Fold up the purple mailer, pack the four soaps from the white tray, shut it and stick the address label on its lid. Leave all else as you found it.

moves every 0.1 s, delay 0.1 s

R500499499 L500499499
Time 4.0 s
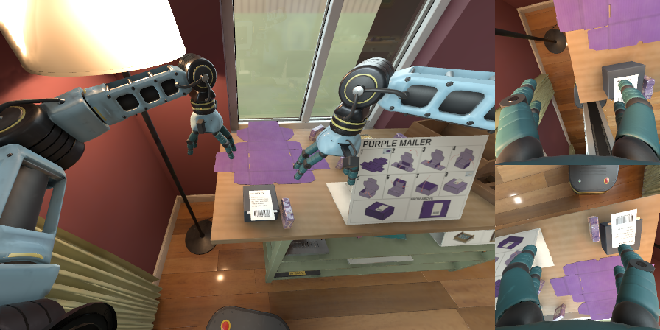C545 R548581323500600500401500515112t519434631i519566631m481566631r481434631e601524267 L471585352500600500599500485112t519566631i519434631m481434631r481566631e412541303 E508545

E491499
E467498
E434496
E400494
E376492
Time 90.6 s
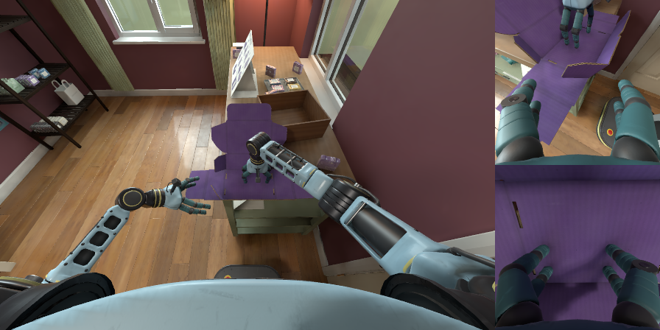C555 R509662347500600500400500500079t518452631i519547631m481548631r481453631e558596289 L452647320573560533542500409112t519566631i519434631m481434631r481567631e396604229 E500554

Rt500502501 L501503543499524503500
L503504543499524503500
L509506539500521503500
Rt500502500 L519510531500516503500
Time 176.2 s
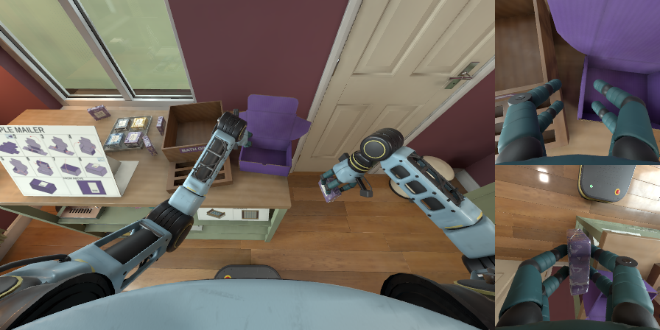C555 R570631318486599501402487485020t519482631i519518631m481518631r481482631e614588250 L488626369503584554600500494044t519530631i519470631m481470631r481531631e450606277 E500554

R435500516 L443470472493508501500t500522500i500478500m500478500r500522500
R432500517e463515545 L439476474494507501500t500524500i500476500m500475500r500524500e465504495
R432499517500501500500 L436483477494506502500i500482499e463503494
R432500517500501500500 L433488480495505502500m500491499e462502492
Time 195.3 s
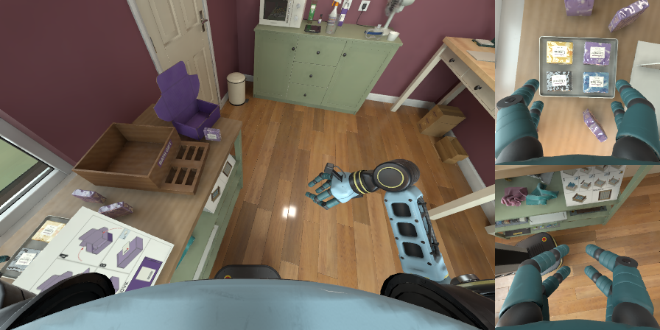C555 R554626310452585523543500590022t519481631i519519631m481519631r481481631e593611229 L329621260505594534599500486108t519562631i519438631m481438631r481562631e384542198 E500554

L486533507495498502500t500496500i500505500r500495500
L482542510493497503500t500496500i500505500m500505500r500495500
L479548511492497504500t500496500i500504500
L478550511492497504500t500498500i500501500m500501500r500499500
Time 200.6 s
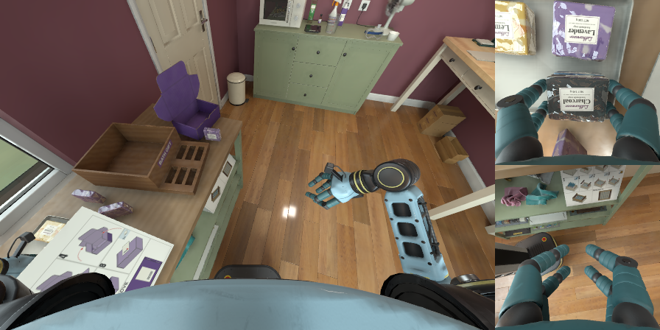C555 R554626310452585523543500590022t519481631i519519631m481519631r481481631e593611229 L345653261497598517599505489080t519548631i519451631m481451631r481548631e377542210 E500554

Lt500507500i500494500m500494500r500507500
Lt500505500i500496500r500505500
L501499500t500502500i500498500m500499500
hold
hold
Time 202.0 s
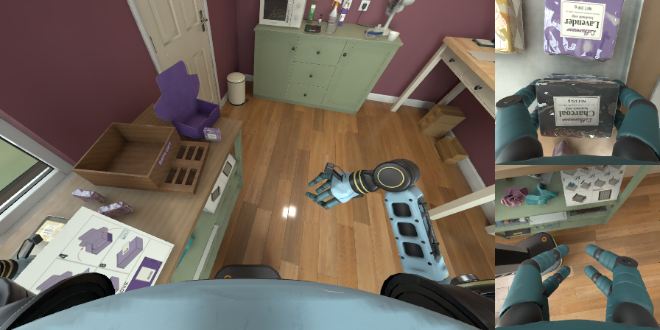C555 R554626310452585523543500590022t519481631i519519631m481519631r481481631e593611229 L345660261502598517599500489092t519554631i519446631m481446631r481554631e375547214 E500554

Lt500488500i500512500m500512500r500488500
Lt500488500i500512500m500512500r500488500
Lt500498500i500512500m500499500r500488500
Lt500494501i500509501m500510501r500492501
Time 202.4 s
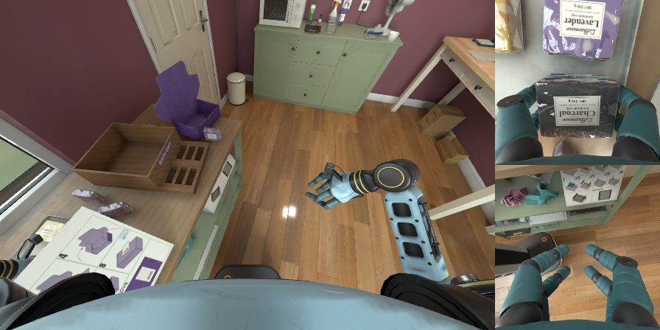C555 R554626310452585523543500590022t519481631i519519631m481519631r481481631e593611229 L345660261502599517599500489079t519547631i519452631m481451631r481547631e375547214 E500554

Lt500486500i500520500m500522500r500481500
L501498499t500479499i500530498m500532498r500472498
L501490499i500529497m500530497
L501479500r500472497
L501465500m500530497
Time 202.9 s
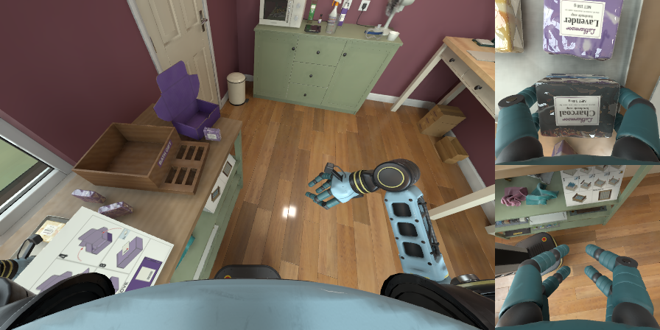C555 R554626310452585523543500590022t519481631i519519631m481519631r481481631e593611229 L345660261502599517599500489077t519547631i519453631m481453631r481546631e375547214 E500554

L501455500
L502447501
L504445505
L507446515500502500500
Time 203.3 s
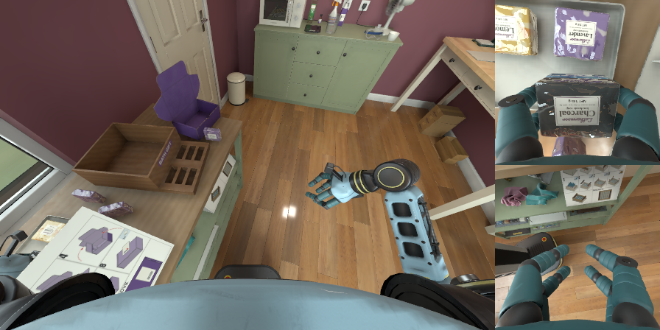C555 R555626310452585523543500590022t519481631i519519631m481519631r481481631e593611229 L345647262501599517599500489077t519547631i519453631m481453631r481546631e379541208 E500554

L512449526500503499500
L518456539500505499500e500493503
L523464549500505499500
L526471556500506500500
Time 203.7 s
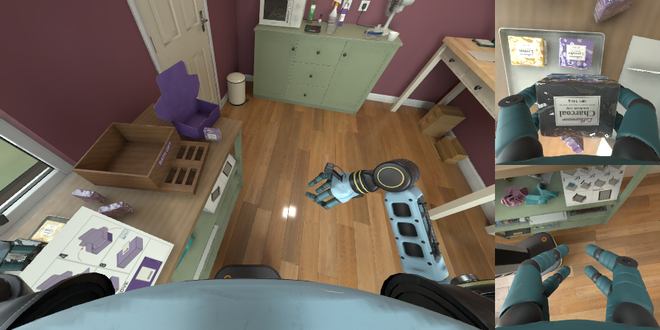C555 R554626310453585523543500590022t519481631i519519631m481519631r481481631e593611229 L348631269502599517599500487077t519547631i519453631m481453631r481546631e381535205 E500554

L527474559500506500500
L529476561501507500500
L531478561501507500500
L534479559501507500500
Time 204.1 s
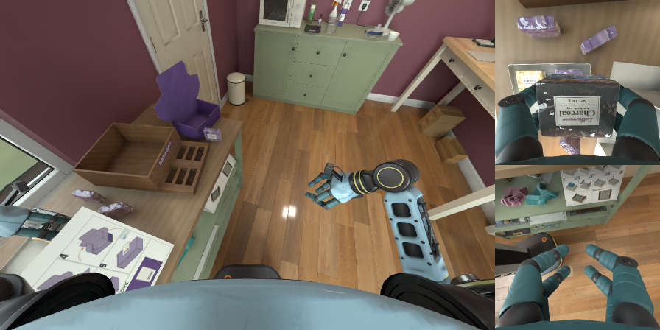C555 R554626310453585523543500590022t519481631i519519631m481519631r481481631e593611229 L357623287503599516598500480077t519547631i519453631m481453631r481546631e377536212 E500554

L538481557501507500500
L542483554501507500500
L546485552501506500500
L551488548501506500500
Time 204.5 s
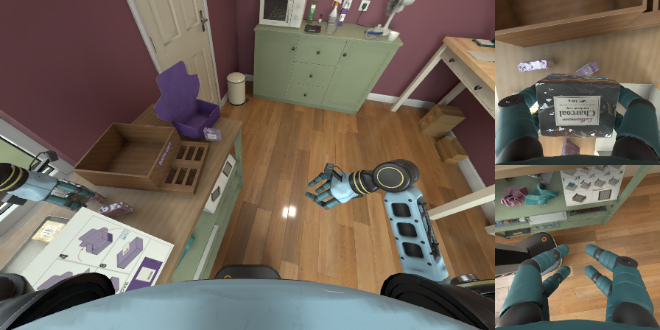C555 R554626310453585523543500590022t519481631i519519631m481519631r481481631e593611229 L368617306505599516596500472077t519547631i519453631m481453631r481546631e373541224 E500554

L555491544501506500500
L558493540501506500500
L558495537500506500500
L554496533500505500500
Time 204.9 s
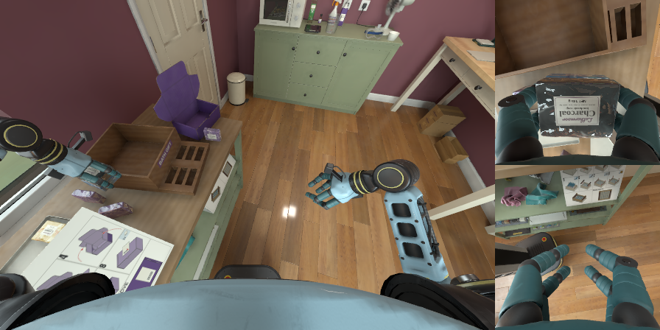C555 R554626310453585523543500590022t519481631i519519631m481519631r481481631e593611229 L382614319506599516594500467077t519547631i519453631m481453631r481546631e371549237 E500554

L548496529501504500500
L538497522501503499500
L528497515501503499500
L516498507
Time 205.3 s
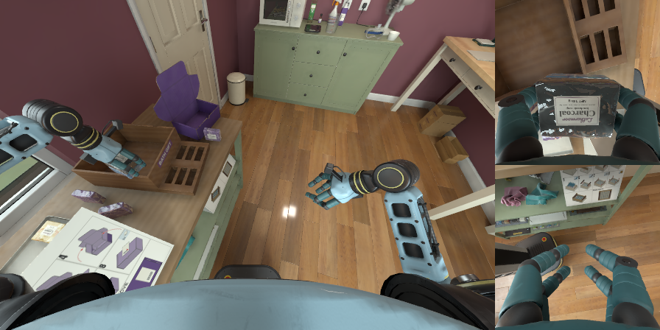C555 R554626310453585523543500590022t519481631i519519631m481519631r481481631e593611228 L399613330506599515592500461077t519547631i519453631m481453631r481546631e372556250 E500554

hold
L503498500
hold
hold
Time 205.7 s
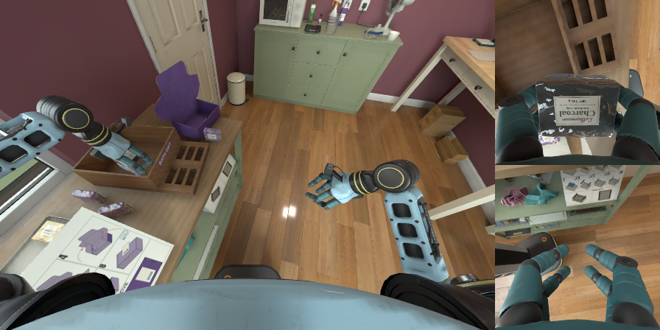C555 R554626310452585523543500590022t519481631i519519631m481519631r481481631e593611228 L404613333507598516591500459077t519547631i519453631m481453631r481546631e373558253 E500554

hold
B502500500
B507498500
B515495500
B524491500
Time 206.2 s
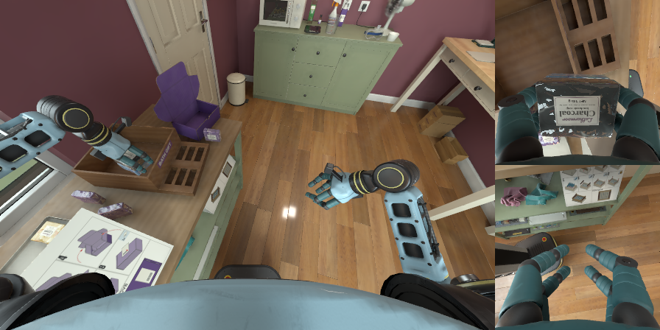C555 R555626310453585523543499590022t519481631i519519631m481519631r481481631e593611229 L405613334507598516591500459077t519547631i519453631m481453631r481546631e374558254 E500554

B532489500
B539486500
B546484500
B551482500
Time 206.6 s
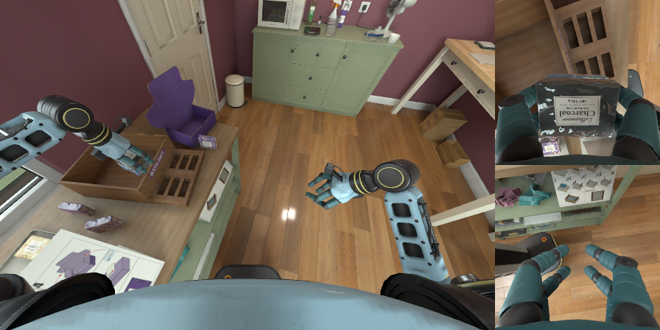C555 R555626310452585523543500590022t519481631i519519631m481519631r481481631e592611227 L405613334507598516591500459077t519547631i519453631m481453631r481546631e373558251 E500554

B555481500
B558480500
B561479500
B562478500
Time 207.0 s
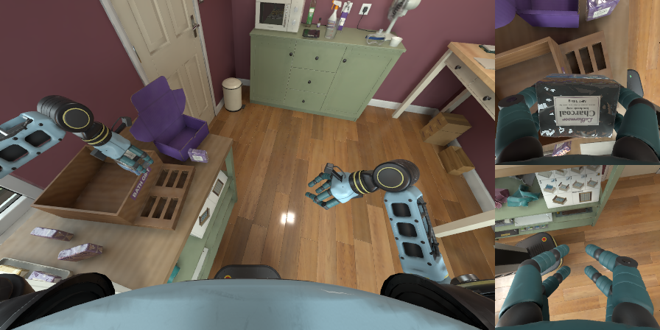C555 R554626310452585523543500590022t519481631i519519631m481519631r481481631e592611226 L405613334507598516591500459077t519547631i519453631m481453631r481546631e372558250 E500554

B562478501
B561479501
B558480500
B554481500
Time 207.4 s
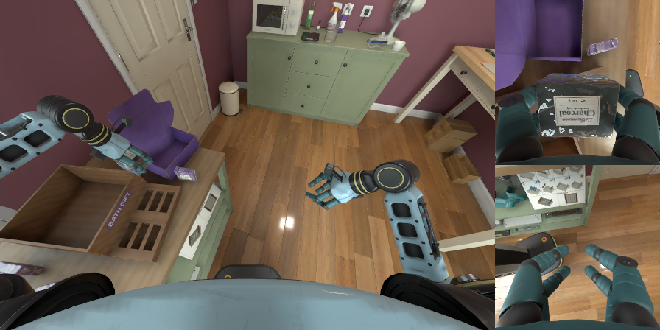C555 R554626310452585523543500590022t519481631i519519631m481519631r481481631e591611225 L404613333507598516591500459077t519547631i519453631m481453631r481546631e372558250 E500554

B549483500
B544485500
B538487500
B530489500
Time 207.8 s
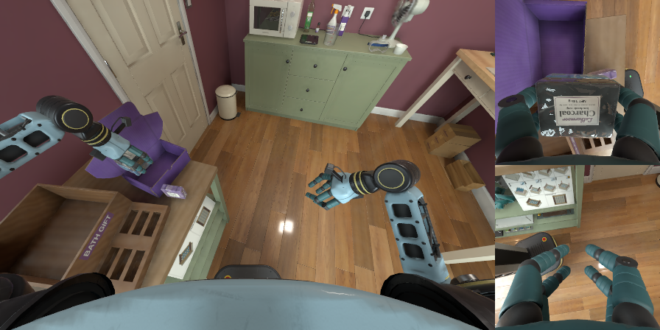C555 R554626309452585523543500590022t519481631i519519631m481519631r481481631e592611225 L404613333507598516591500459077t519547631i519453631m481453631r481546631e372558250 E500554

B522492500
B514495500
hold
hold
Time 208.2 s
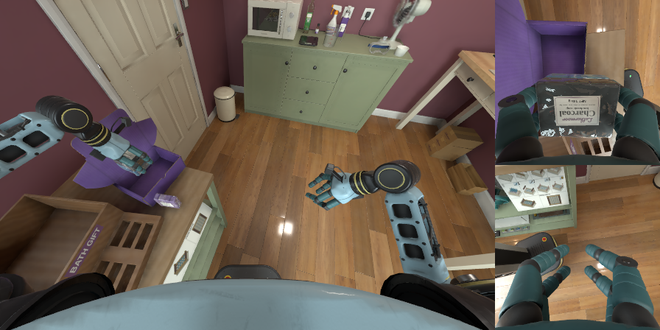C555 R554626309452585522543500590022t519481631i519519631m481519631r481481631e592611227 L404613333507599516591500459077t519547631i519453631m481453631r481546631e373557251 E500554

hold
L499505506 B501500500
L499513516
L497523528500501500500
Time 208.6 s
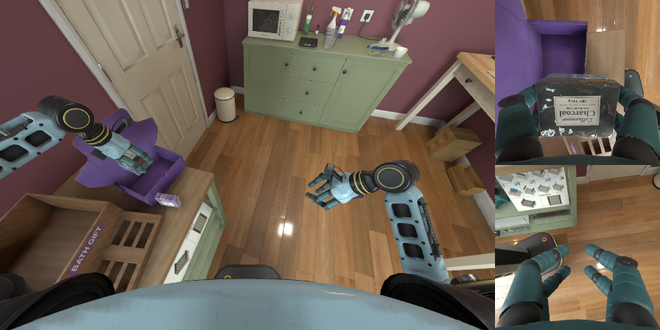C555 R554626310452585523543500590022t519481631i519519631m481519631r481481631e593611229 L405613334507598516591500459077t519547631i519453631m481453631r481546631e374558254 E500554

L496530535
L494536540501502500500
L493541542501502501500
L494546539
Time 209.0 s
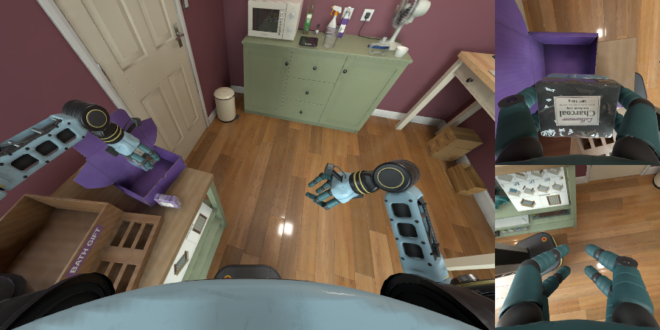C555 R554626310452585523543500590022t519481631i519519631m481519631r481481631e593611228 L403624346508598515591499458077t519547631i519453631m481453631r481546631e377564262 E500554

L495549531
L497549520501501501500
L497548509
L498546503
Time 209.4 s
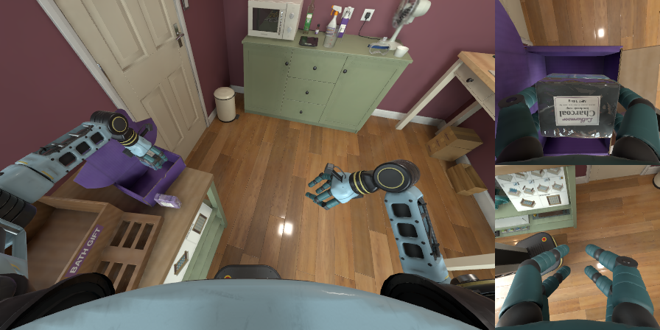C555 R554626309452585523543500590022t519481631i519519631m481519631r481481631e592611228 L401640356508599515590499457077t519547631i519453631m481453631r481546631e385572272 E500554

L499545500
L499540499
L499533499
L500525499
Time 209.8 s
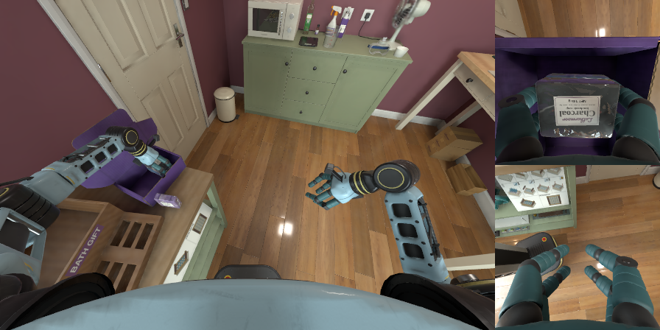C555 R554626309452585523543500590022t519481631i519519631m481519631r481481631e593611228 L401655357508598515590499456077t519547631i519453631m481453631r481546631e389578275 E500554

L501518499t500485500i500522499m500522499r500479499e507505505
L500510498t500495500i500507500m500508500r500493500
Lt500501500i500499500m500499500r500501500
Lt500503500i500497500m500497500r500503500
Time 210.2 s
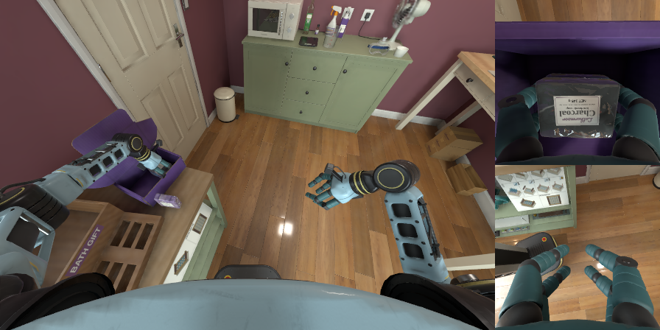C555 R554626309452585523543500590022t519481631i519519631m481519631r481481631e592611228 L400661357508598516590500456078t519547631i519453631m481452631r481546631e391580276 E500554

Lt500504500i500496500m500496500r500504500
hold
Li500499500r500503500
Lr500503500
Lr500503500
Lr500503500
L501499499r500503500
L501489499r500503500
L501476499
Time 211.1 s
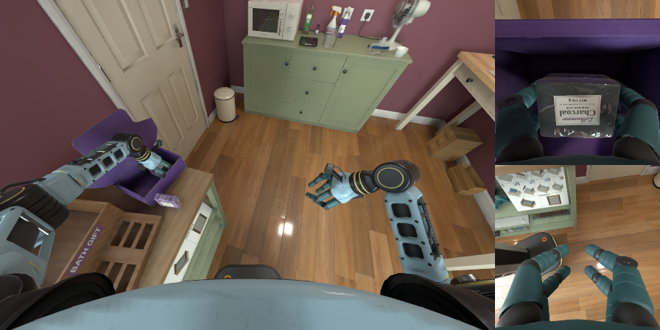C555 R554626310452585523543500590022t519481631i519519631m481519631r481481631e592611228 L400661357508598516590500456086t519551631i519449631m481448631r481550631e391580276 E500554

L501461499m500501500r500501500
L501452498
L501447497i500499500
L501446494
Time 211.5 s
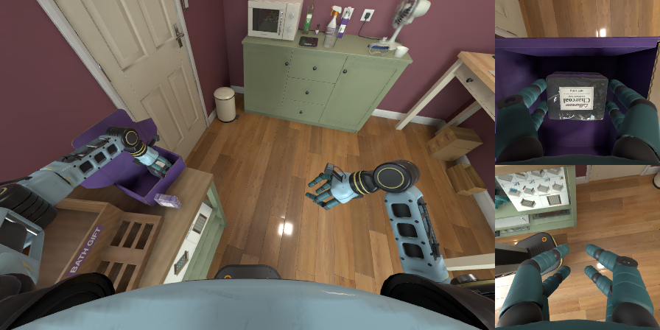C555 R554626310452585523543500590022t519481631i519519631m481519631r481481631e592611228 L401651357507598516590500456086t519551631i519449631m481448631r481552631e388577274 E500554

L500448482
L498452467
L497457452
L495462441
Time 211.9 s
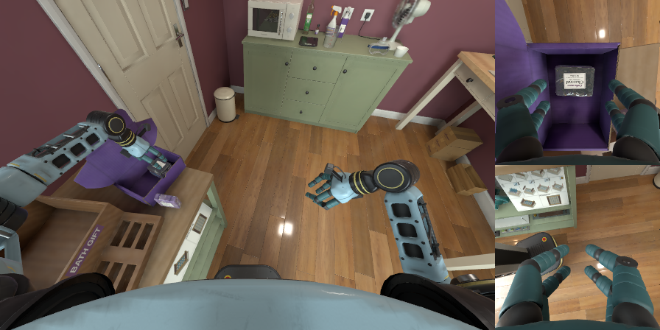C555 R554626309452585523543500590022t519481631i519519631m481519631r481481631e592611228 L400635352507598517590501456087t519551631i519448631m481448631r481552631e382570268 E500554

L494465436
L493469433t500505500i500496500m500496500r500504500
L489473433
L485478432i500496500m500496500
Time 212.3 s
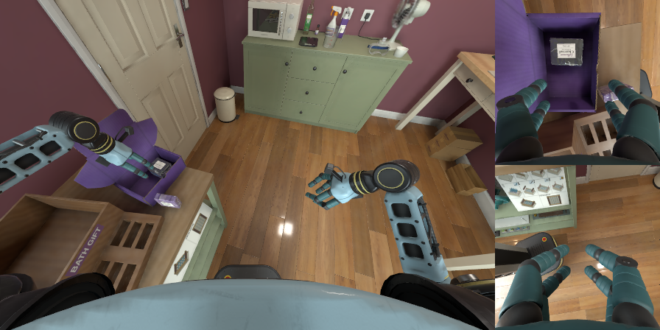C555 R554626310452585523543500590022t519481631i519519631m481519631r481481631e593611229 L398623334507598517590501456088t519552631i519448631m481448631r481553631e373559251 E500554

L480484431e500455436
L475490431e507457435
L471494432e514460438
L468497434499499499500t500506500i500494500m500494500r500506500
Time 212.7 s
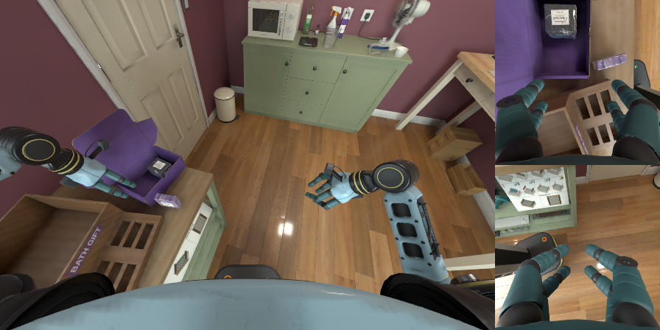C555 R554626310452585523543500590022t519481631i519519631m481519631r481481631e592611229 L393617315507598517590501456096t519556631i519444631m481444631r481556631e372544231 E500554

L464499436500498499500
L459500439501497499500
L453501444502496499500
L448502449502495499500m500499500
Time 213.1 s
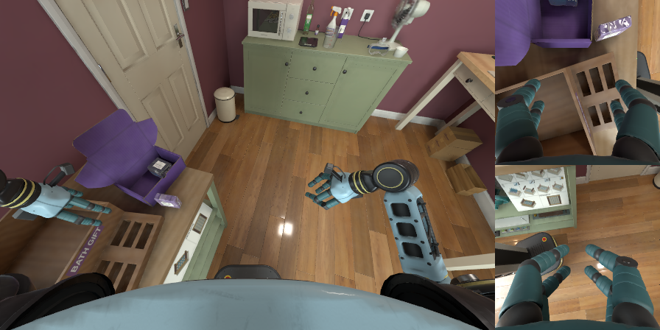C555 R554626310452585523543500590022t519481631i519519631m481519631r481481631e592611229 L381617292508598517591500458107t519562631i519439631m481439631r481561631e378532212 E500554

L443503454503493499500
L440505458504492499500e512507477
L438505462505491499500e508512481
L438506464505491499500e503517487
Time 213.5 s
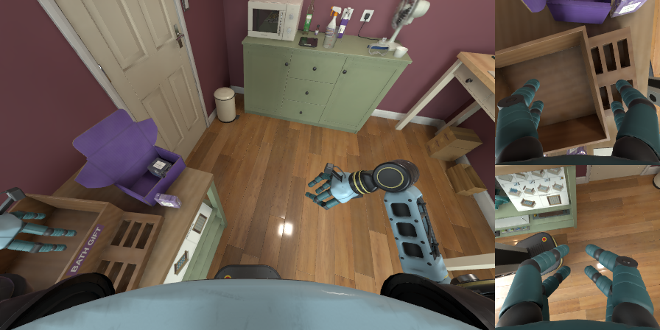C555 R554626310452585523543500590022t519481631i519519631m481519631r481481631e592611229 L363617277508597522593500464108t519562631i519438631m481438631r481562631e385530202 E500554

L437505464505491499500
L437506465505491499500
L439505466505491499500
L443505468504492499500
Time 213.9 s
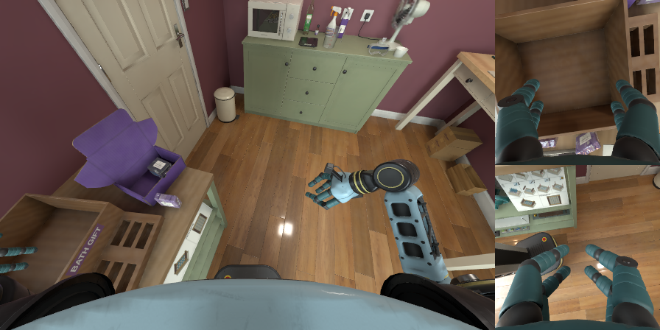C555 R554626310452585523543500590022t519481631i519519631m481519631r481481631e593611229 L343619266508596528596500473108t519562631i519438631m481438631r481562631e385536198 E500554

L454504474503493500500
L466503481502495500500
L481501490
hold
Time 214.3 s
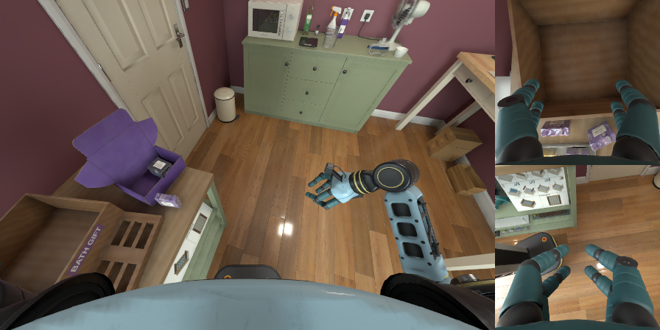C555 R555626310452585523543500590022t519481631i519519631m481519631r481481631e593611229 L326621257507594533598499481108t519562631i519438631m481438631r481562631e383542200 E500554

L498499499500499501500
hold
hold
B499500500
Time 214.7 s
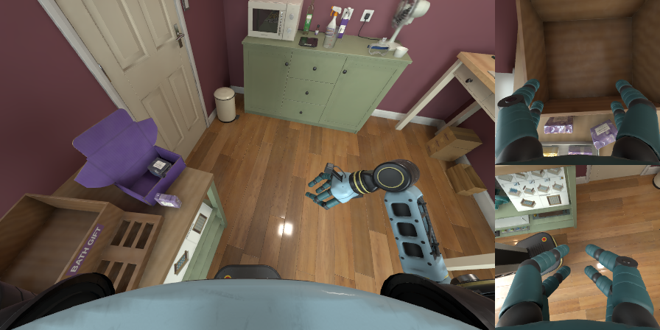C555 R554626310452585523543500590022t519481631i519519631m481519631r481481631e593611229 L324621256506594534598500482108t519562631i519438631m481438631r481562631e382543200 E500554

B494501499
B486504499
B475508498
B465512497
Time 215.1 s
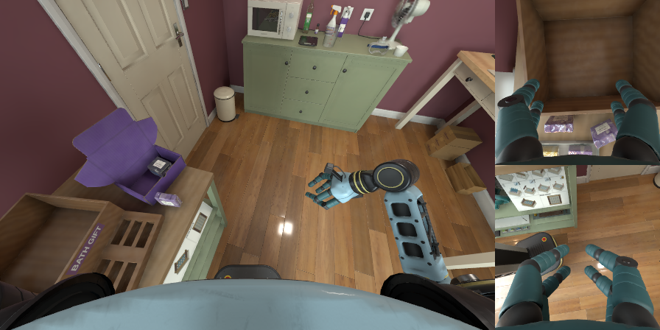C555 R554626309452585522543500590022t519481631i519519631m481519631r481481631e592611228 L324621255506594533598500482108t519562631i519438631m481438631r481562631e382543199 E500554

B455515495
B448517494
B442519494
B438521494
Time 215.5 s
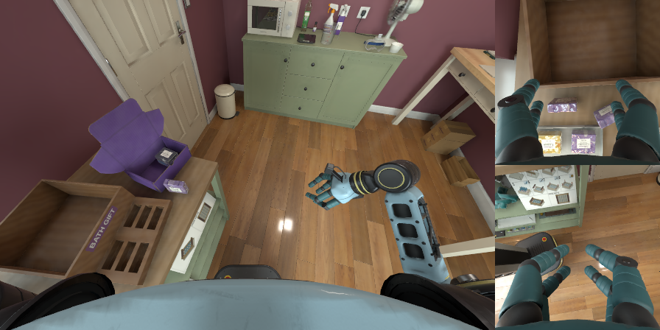C555 R554626309452585523543500590022t519481631i519519631m481519631r481481631e593611228 L324621255506594534598500483108t519562631i519438631m481438631r481562631e382543199 E500554

B435522494
B434522493
B435521493
B438520494
